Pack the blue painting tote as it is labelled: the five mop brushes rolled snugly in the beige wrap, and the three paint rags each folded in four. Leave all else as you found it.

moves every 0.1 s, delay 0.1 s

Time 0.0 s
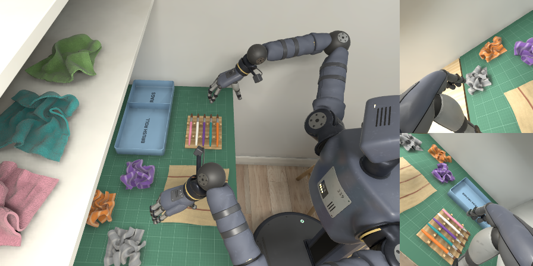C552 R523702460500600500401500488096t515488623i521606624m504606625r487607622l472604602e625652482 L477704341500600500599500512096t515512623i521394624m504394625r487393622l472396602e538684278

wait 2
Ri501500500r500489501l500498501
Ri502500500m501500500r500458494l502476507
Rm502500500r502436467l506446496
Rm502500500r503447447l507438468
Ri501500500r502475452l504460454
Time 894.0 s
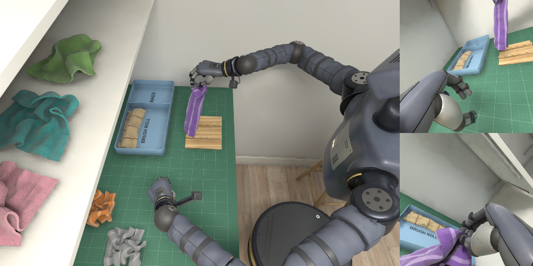C552 R493689469455588512415453523000t515542623i523556625m505555624r490543556l478542551e598677504 L468727372512594533545524414029t515475624i523431625m507430625r490460566l478461559e533677279

B514499456
B508500473
L501499497 B505500491
R499500496 B512500500
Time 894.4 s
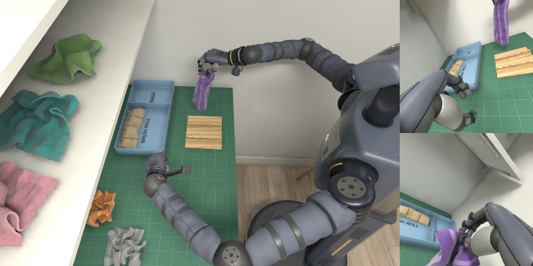C552 R501689487456588517418453533000t515542623i523556625m505555624r490543556l478542551e610677510 L465726393516594531535524409029t515475624i523431625m507430625r490460566l478461559e516677296

L499500497 B522500502
B526500501
B518500501
R500500502 B507500505
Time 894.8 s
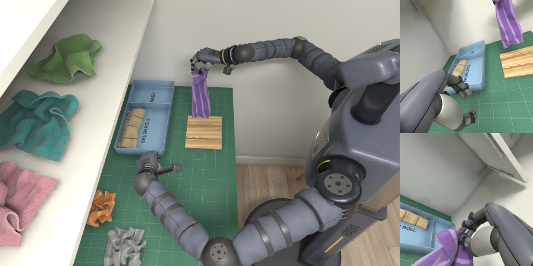C552 R492689489456588517418453532000t515542623i523556625m505555624r490543556l478542551e603678513 L456727395516594531535524410029t515475624i523431625m507430625r490460566l478461559e509677298

B503500518
B506500535
R501497496 L501498496 B510500551
L495504499 B514501561
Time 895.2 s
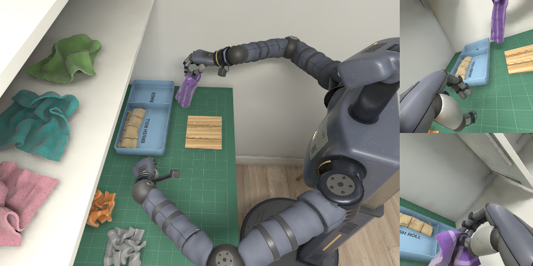C552 R484687480454588514416452526000t515542623i523556625m505555624r490543556l478542551e593678513 L455725383513594533541525412029t515475624i523431625m507430625r490460566l478461559e510677294

R493505500 B515501567
B515501566
B513501561
B511500551
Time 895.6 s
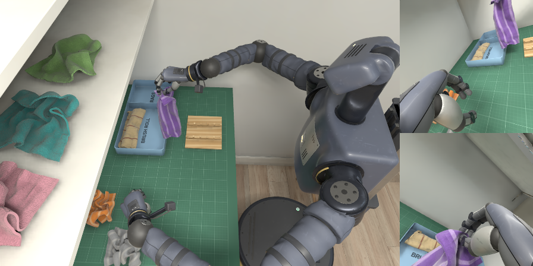C552 R458689453453588505412453509000t515542623i523556625m505555624r490543556l478542551e561678507 L449727353507594535558524422029t515475624i523431625m507430625r490460566l478461559e523677276

B508500537
R500500502 B505500520
R501500503 L500500503
R503499503
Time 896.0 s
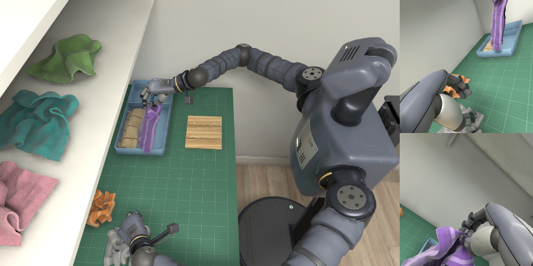C552 R449689438453588501412453501000t515542623i523556625m505555624r490543556l478542551e542678500 L450727337503594535565525428029t515475624i523431625m507430625r490460566l478461559e532677267

hold
hold
R499500499
hold
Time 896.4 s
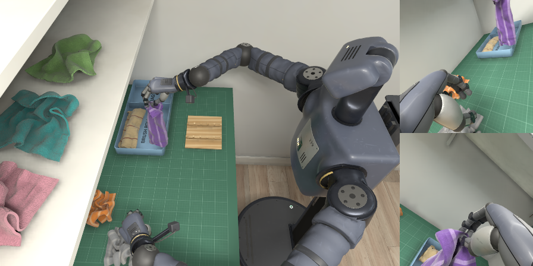C552 R450689439453588501412453501000t515542623i523556625m505555624r490543556l478542551e543678500 L450726338503594535565525428029t515475624i523431625m507430625r490460566l478461559e532677267

hold
hold
hold
hold
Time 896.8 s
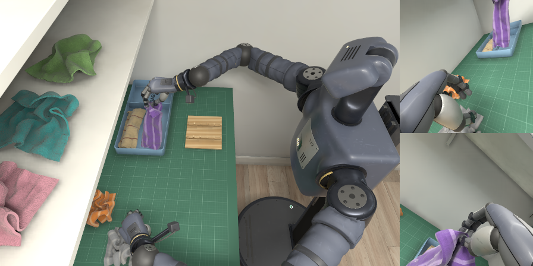C552 R450689439453588501412453501000t515542623i523556625m505555624r490543556l478542551e543678500 L450726338503594535565525428029t515475624i523431625m507430625r490460566l478461559e532677267

hold
hold
hold
hold
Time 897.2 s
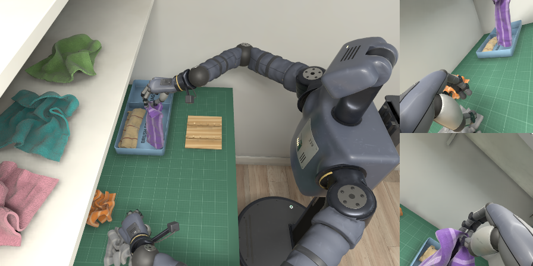C552 R450689439453588501412453501000t515542623i523556625m505555624r490543556l478542551e543678500 L450727338503594535565525428029t515475624i523431625m507430625r490460566l478461559e532677267

hold
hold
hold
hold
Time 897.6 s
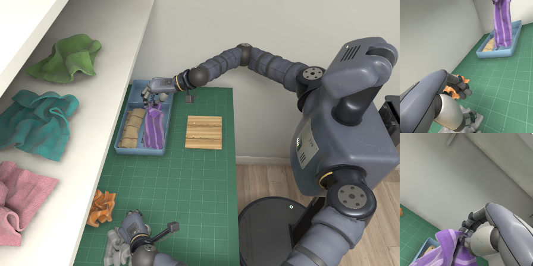C552 R450689439453588501412453501000t515542623i523556625m505555624r490543556l478542551e543678500 L450727338503594535565525428029t515475624i523431625m507430625r490460566l478461559e532677267

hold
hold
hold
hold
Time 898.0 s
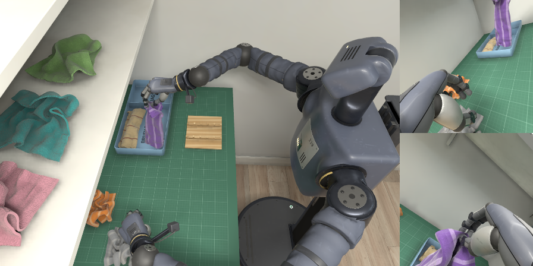C552 R450689439453588501412453501000t515542623i523556625m505555624r490543556l478542551e543678500 L450727338503594535565525428029t515475624i523431625m507430625r490460566l478461559e532677267

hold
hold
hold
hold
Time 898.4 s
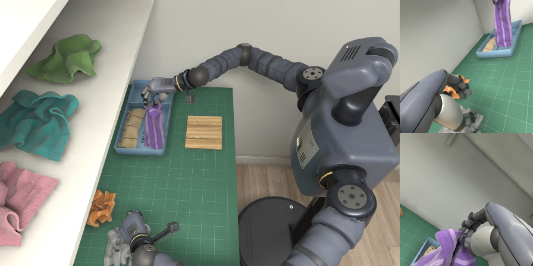C552 R450689439453588501412453501000t515542623i523556625m505555624r490543556l478542551e543678500 L450727338503594535565525428029t515475624i523431625m507430625r490460566l478461559e532677267

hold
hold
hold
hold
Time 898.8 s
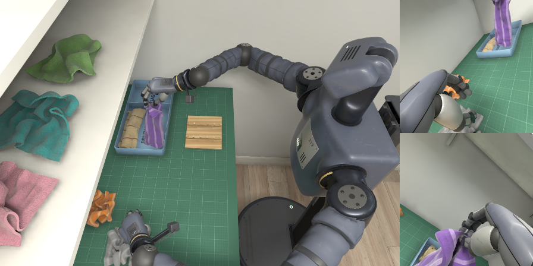C552 R450689439453588501412453501000t515542623i523556625m505555624r490543556l478542551e543678500 L450727338503594535565525428029t515475624i523431625m507430625r490460566l478461559e532677267

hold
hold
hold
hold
